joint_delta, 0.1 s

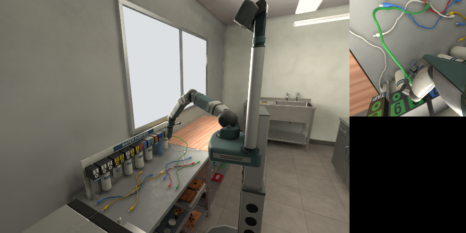R joints 33 64 71 22 -140, 633 -407 175, 40 -72 -56, 0 61 -79, 1, tips 18 35 106, 18 58 108, 7 44 63. Torso joints 794. Base. Camera -1 1002 768, 36 -90 -25, -93 -37 -4

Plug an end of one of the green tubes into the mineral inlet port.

R500517450568532499t502520487i505480487m500500500
